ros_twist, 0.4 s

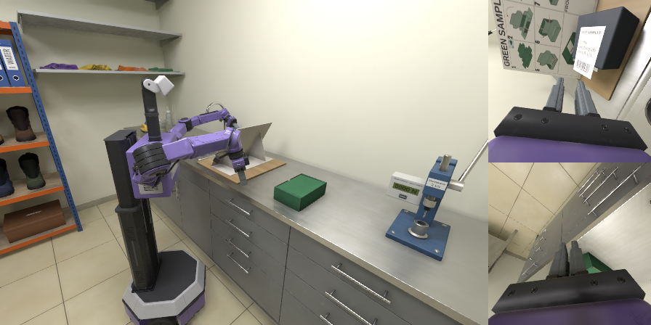R 474 -261 134, 25 -1 -97, 0 100 -1, 9. L 529 535 168, 47 -70 -53, -29 44 -85, 24. Base. Camera 358 -1126 579, 12 92 -37, 99 -13 2

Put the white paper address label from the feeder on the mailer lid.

right_twist: {linear: {x: 0.000, y: 0.000, z: 0.000}, angular: {x: 0.00, y: 0.00, z: 0.00}}
right_gripper: {position: 0.010}
left_twist: {linear: {x: 0.009, y: -0.017, z: -0.166}, angular: {x: -0.99, y: -0.63, z: 0.03}}
left_gripper: {position: 0.024}
cmd_vel: {linear: {x: 0.000, y: 0.000}, angular: {z: 0.000}}
